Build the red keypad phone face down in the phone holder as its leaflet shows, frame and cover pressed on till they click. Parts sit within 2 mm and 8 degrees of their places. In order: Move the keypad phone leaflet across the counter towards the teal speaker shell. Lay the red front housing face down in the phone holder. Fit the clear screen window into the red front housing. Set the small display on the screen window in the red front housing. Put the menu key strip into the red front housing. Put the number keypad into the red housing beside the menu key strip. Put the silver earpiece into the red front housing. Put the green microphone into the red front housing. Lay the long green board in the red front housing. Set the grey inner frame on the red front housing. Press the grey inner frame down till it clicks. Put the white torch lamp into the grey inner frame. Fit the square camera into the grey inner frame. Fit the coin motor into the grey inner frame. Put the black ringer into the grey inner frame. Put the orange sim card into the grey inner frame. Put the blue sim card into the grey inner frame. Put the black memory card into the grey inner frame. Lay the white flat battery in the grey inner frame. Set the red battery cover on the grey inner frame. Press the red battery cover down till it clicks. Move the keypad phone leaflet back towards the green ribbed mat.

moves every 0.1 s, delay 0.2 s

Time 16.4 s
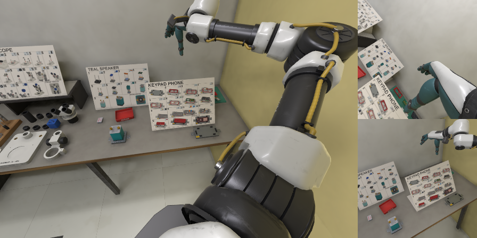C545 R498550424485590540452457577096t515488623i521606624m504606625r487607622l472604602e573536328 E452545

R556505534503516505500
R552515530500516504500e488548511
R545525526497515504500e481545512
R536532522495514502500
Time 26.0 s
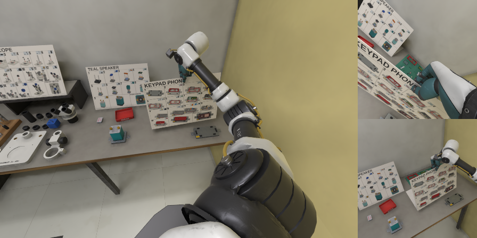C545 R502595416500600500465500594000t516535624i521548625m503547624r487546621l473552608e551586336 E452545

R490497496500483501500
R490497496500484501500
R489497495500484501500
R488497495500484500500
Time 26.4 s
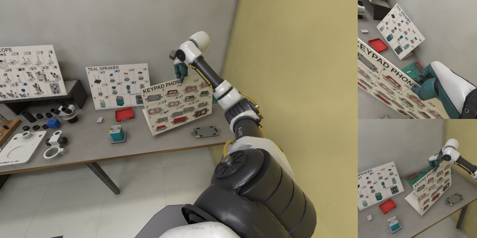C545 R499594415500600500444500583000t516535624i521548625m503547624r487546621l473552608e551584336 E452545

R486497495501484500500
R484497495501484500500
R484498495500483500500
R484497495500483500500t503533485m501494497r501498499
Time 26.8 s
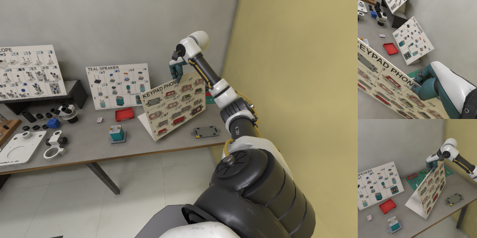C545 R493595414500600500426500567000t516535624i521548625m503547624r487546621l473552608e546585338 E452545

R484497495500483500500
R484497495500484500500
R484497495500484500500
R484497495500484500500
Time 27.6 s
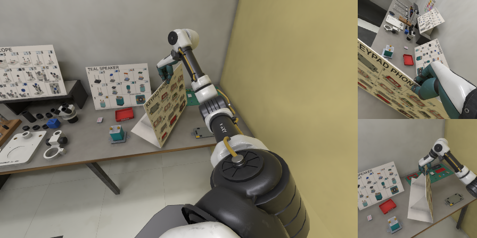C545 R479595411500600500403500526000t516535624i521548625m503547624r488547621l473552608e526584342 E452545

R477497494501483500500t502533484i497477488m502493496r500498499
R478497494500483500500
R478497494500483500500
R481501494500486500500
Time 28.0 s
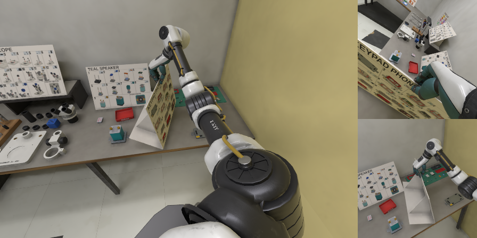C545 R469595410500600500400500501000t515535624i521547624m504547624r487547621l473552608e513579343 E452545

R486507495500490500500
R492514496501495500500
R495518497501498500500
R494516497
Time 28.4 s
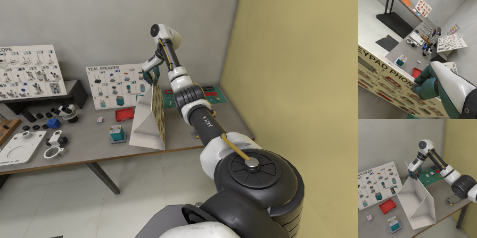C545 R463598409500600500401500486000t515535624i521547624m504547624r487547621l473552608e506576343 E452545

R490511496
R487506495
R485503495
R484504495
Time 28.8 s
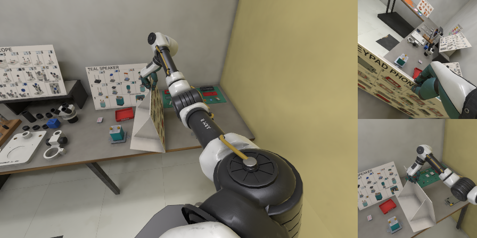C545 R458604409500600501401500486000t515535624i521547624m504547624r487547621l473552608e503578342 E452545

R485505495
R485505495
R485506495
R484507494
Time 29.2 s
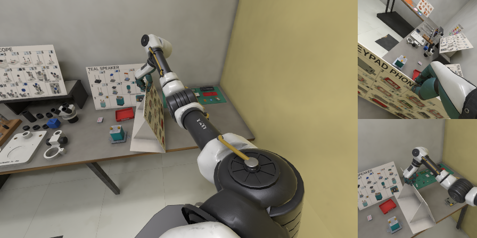C545 R453605408500600501401500486000t515535624i521547624m504547624r487548622l473552608e499577341 E452545

R483509494
R482510494
R481511494
R483511494
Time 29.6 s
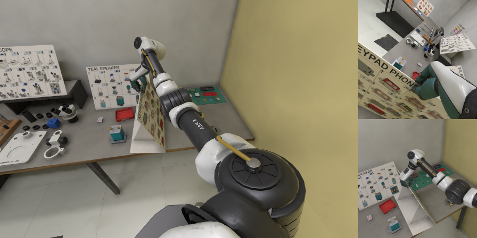C545 R445608407501600501401501486000t515534624i521547625m504547624r487548622l473552608e493575340 E452545

R487510495
R492508496
R497505497
hold
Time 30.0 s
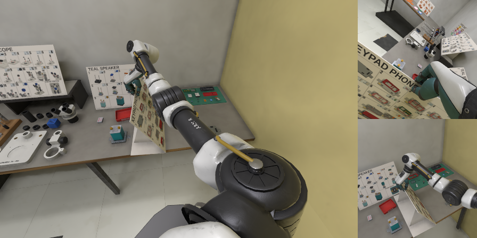C545 R439611406501600501401501486000t515534624i521548625m504548624r487548622l473552609e489572339 E452545

hold
R502504497t502527489i498482491m501494496r501497499
Rt501510498i499494498m500498499r500499500l500499500
Rt500499500i500501500m500501500r500501500l500501500
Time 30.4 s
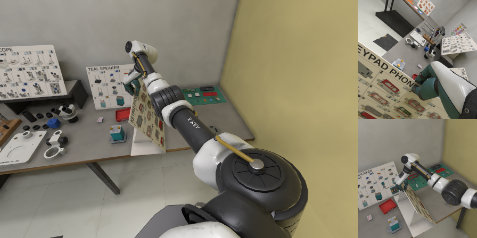C545 R438611406501600501401501486000t515534624i521548625m504548624r487549622l473552609e489572338 E452545

Rt500497500i500503501m500503500r500504500l500502500
Rt500496500i500504500m500505500r500505500l500503500
Rt500486499i500520498m500516500r500516500l499518500
Rt501477499i500530496m500525501r499525499l500526500
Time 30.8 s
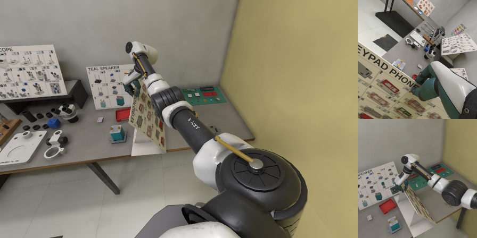C545 R438612406501600501401501485007t514530625i521552626m504551624r487552622l473555609e489573338 E452545

Rt501485499i500527495r501521499l501520500
Rt500497500i500511499m500512500l501510500
Rt500504500i500499502m500504500l500502500
R500496498
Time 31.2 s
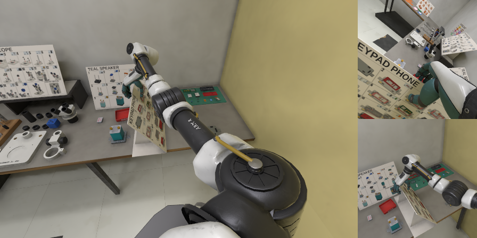C545 R439612406500600500401500486051t515513624i521581623m504575625r487576622l473579609e489574338 E452545

R500486498
R501475498
R505468498
R512469498i500499500
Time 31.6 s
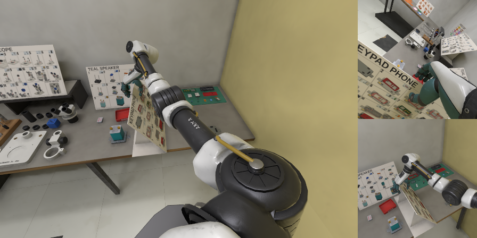C545 R439606406500600500401500486046t515516624i521577625m504577625r488577622l473580609e489571339 E452545

R525478501
R537491503499501500500
R543503504499504501500
R541510502499509501500
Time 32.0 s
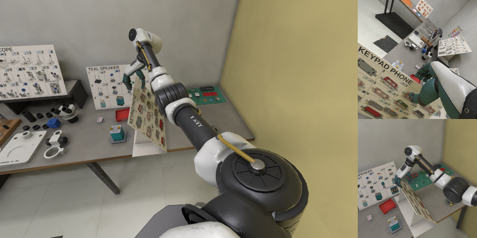C545 R448599407500600500401500486046t515516624i521577625m504577625r488577622l473580609e495572341 E452545

R537519500498517501500
R532524499496523502500
R530527498496526503500
R530528498496527503500
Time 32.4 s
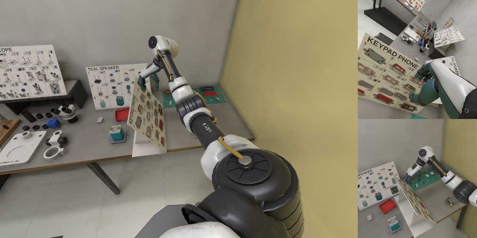C545 R463607408498600498400498508046t515516624i521577625m504577625r488577622l473580609e513587340 E452545

R530529497496527503500
R530530498496527503500
R530529498497527502500
R530529498496527502500
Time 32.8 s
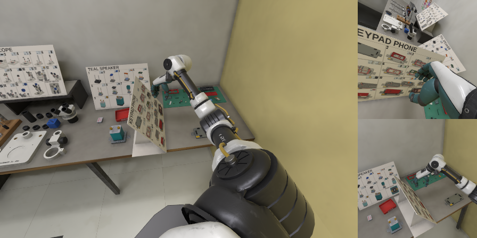C545 R475620408492600494411496546046t515516624i521577625m504577625r488577622l473580609e536598334 E452545

R530529498496527503500
R530528498497527503500
R529529498497527502500
R529529498497526502500
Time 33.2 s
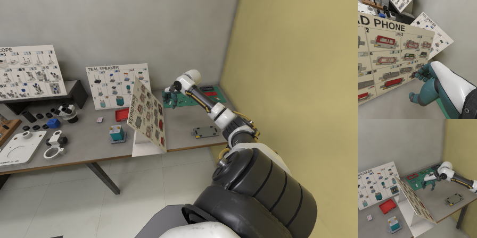C545 R489634407485599494439496579046t515516624i521577625m504577625r488577622l473580609e556598327 E452545

R530530498496527503500
R529528498496526503500
R525524498497523502500
R519519499498518501500
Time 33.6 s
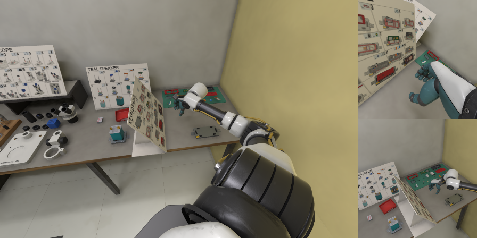C545 R501646407479598495472499596046t515516624i521577625m504577625r488577622l473580609e566597321 E452545

R511511499499511501500
hold
hold
hold
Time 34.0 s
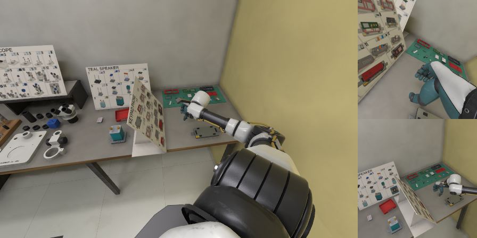C545 R505651407477597496486500599046t515516624i521577625m504577625r488577622l473580609e568598318 E452545

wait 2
R499499500
hold
R499499500
hold
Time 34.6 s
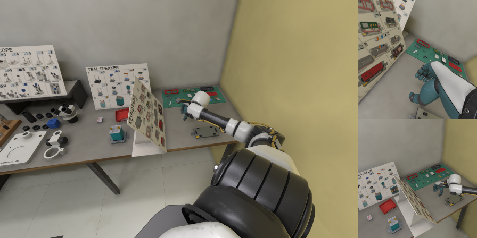C545 R505651407477597496485500599046t515516624i521577625m504577625r488577622l473580609e567599318 E452545

hold
hold
Rt500497501i500505501m500496498r500499500
Rt500489502i498514502m501480487r500488496l501494500
Rt500479501i496521501m501472471r501467476l504474492
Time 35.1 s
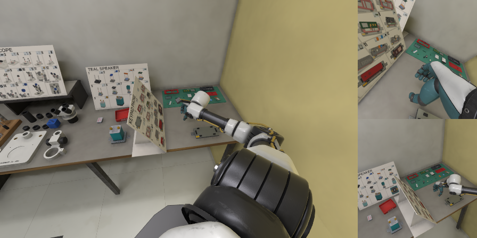C545 R505651408477597496485500599047t515515624i521578625m504576625r488577622l473580609e567599318 E452545

Rt500477498i495522497m502474459r502465456l507460470
Rt500484497m501488466r499480454l505469456
Rt500492498m501496481r500496473l501488463
Rm500500492r501501489l500499483
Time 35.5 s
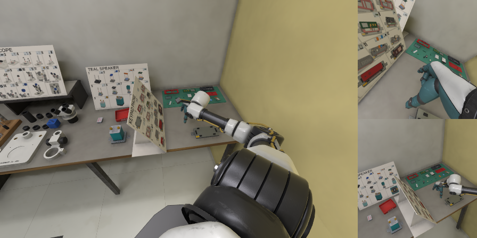C545 R505651408477597496485500599066t515491624i516600625m506544582r489539578l479539580e567599318 E452545

Rm500500497l501500496
Rr501500498l501500498
R501499500500501500500t500510501i500491500l500501497
R504502502500502500500t500511501i500490500
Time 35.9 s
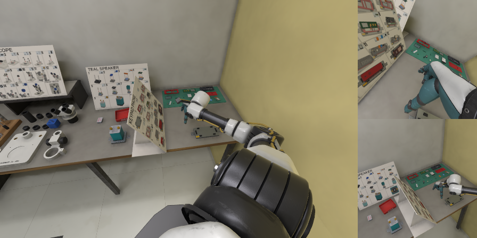C545 R505651408477597496485500599069t515488623i515601625m506544575r490540567l479538562e567599318 E452545

R507504503500503500500t500513500i500490499
R507504504500503500500t500510496i500490489
R508504504500503500500t500511489i500495493
R508504504500503500500t500505493i500497492
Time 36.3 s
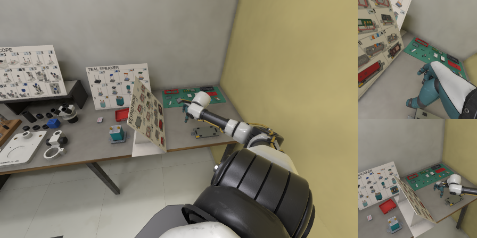C545 R507653409477597497489500599047t515504623i515586623m506544575r490540567l478539560e567599318 E452545

R508504503500503499500t500502494i500499495
R508504504500503499500t500502499i500498499r500500499
R507504504500503500500t500507498i500494500m500500498r500500498l501500498
R507505504500503500500t500501498i500500499m500499500r500500499l501500500
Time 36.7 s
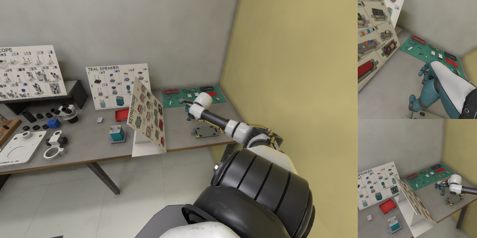C545 R511655411478597498494501600038t515511615i515582615m506544574r490540566l478539560e566600318 E452545

R508505504500503500500t500499498
R508504504500503500500m500500501r500500501l500500501
R508504504501503500500
R507504504501503500500
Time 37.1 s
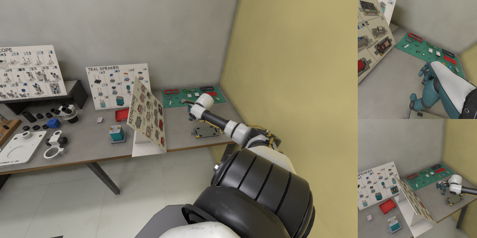C545 R514658413477597498497501600036t515512613i515582614m506543574r490540566l479539560e565601318 E452545

R508504504500503500500
R507503504500503500500
R508504503500504500500
R508504503
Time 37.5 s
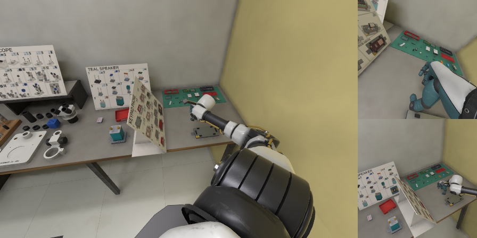C545 R518660416477597500502501600037t515511613i515582613m506544574r490540566l479539560e564602318 E452545

R508505504500503500500
R507504504500503499500
R507504504500504499500
R508504504500503500500
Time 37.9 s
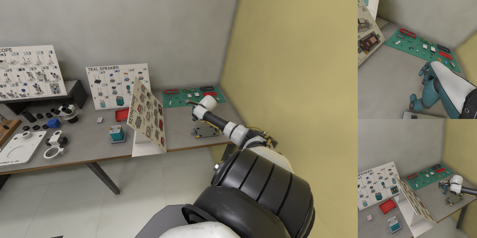C545 R522663418477597501507501600037t515511613i515582613m506544574r490540566l479539560e562603318 E452545

R508505503500503500500
R508504503501503500500
R506505503501503500500
R504507502
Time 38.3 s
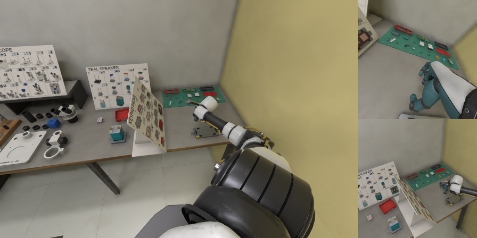C545 R525665419477597502511501599037t515511613i515582613m506544574r490540566l479539560e561604318 E452545

R502509500
R501509500
R499507499
R499503499
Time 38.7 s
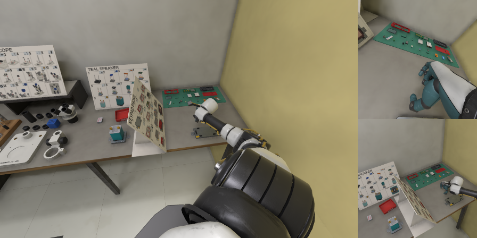C545 R526670420477597502512501599037t515511613i515582613m506544574r490540566l479539560e558607318 E452545

hold
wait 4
R500498498
hold
hold
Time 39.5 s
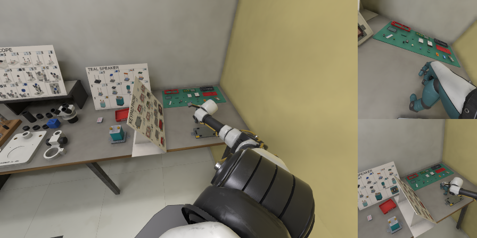C545 R526670420477597502512500599037t515511613i515582613m506544574r490540566l479539560e557607318 E452545

R500498499
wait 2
B503495503
B508486508
B513474515
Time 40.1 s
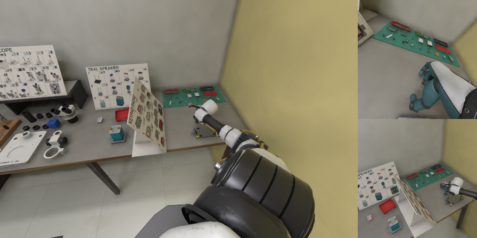C545 R526670420477597502512500599037t515511613i515582613m506544574r490540566l479539560e557607319 E452545

B519464521
B524455526
B529448530
R498499501 B531444532
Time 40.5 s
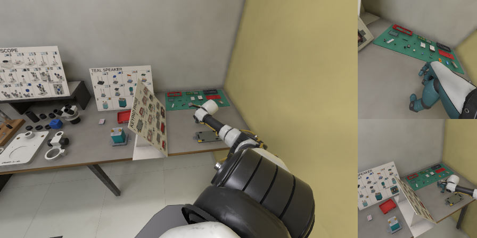C545 R527670422477597503512500599037t515511613i515582613m506544574r490540566l479539560e557608320 E452545

B533441534
B532442534
B531444533
B528449531
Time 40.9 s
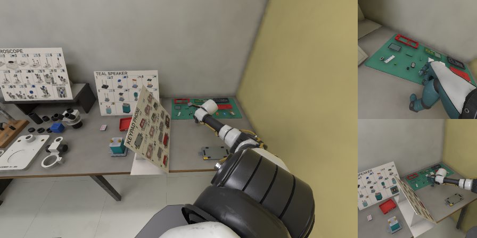C545 R526670420477597502512500599037t515511613i515582613m506544574r490540566l479539560e557607322 E452545

B524456526
B520464521
B514474515
B508485509
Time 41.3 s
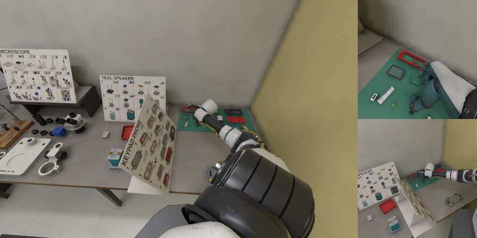C546 R526671419477597502512501599037t515511613i515582613m506544574r490540566l479539560e557607318 E452545

hold
hold
hold
R501499499500501500500
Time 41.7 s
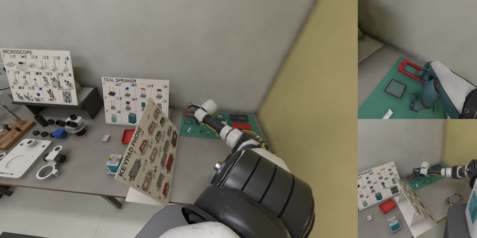C545 R526670419477597502512500599037t515511613i515582613m506544574r490540566l479539560e558607317 E452545

hold
hold
R499499500
hold
